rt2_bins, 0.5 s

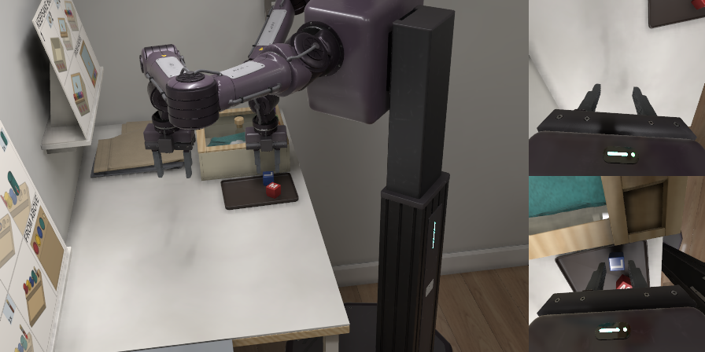R 310 39 54, 0 0 -100, -81 -59 0, 40. L 352 360 197, 0 0 -100, -88 -47 0, 58. Base. Camera -719 1446 1096, 51 -69 -52, -82 -57 -5

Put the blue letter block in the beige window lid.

0 128 128 109 128 128 126 162 128 128 128 128 128 128 120 128 128 128
